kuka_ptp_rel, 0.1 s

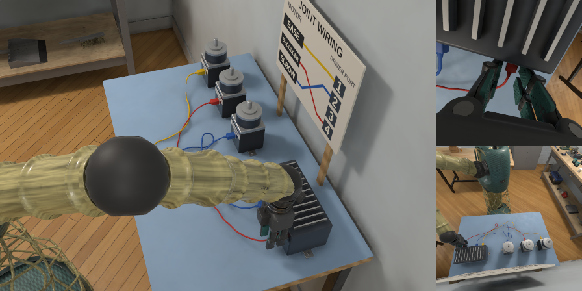R joints 149 48 -9 100 -50 -46 26, 638 -630 65, 0 0 -100, -41 -91 0, 29. Torso joints 640. Camera 103 -985 1113, 46 49 -74, 74 -67 1

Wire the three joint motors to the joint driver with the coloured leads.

GRIP(35.4)
